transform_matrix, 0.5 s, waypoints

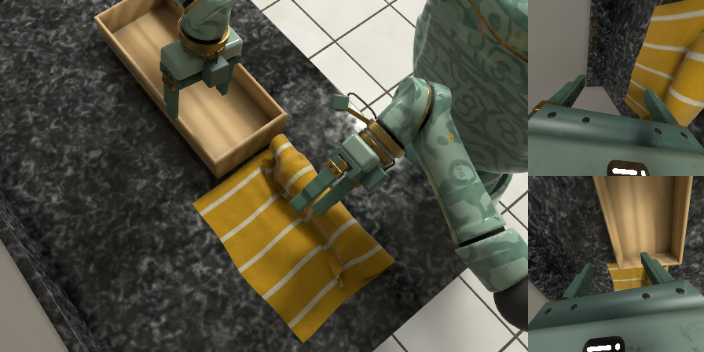R 593 -231 157, 21 1 -98, -98 -1 -21, 84. L 555 13 138, 89 1 -45, -45 0 -89, 103. Base. Camera 768 187 873, -23 -32 -92, -81 59 0
right matrix: 0.013 -0.977 0.212 0.593 -1.000 -0.012 0.007 -0.231 -0.004 -0.212 -0.977 0.157; gripper: 0.084
left matrix: 0.009 -0.448 0.894 0.555 -1.000 0.000 0.011 0.013 -0.005 -0.894 -0.448 0.138; gripper: 0.103
base: 0.000 0.000 0.000

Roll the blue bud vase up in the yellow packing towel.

right matrix: 0.012 -0.978 0.209 0.594 -1.000 -0.012 0.004 -0.231 -0.002 -0.209 -0.978 0.157
left matrix: 0.002 -0.159 0.987 0.541 -1.000 0.004 0.003 -0.016 -0.004 -0.987 -0.159 0.148; gripper: 0.110
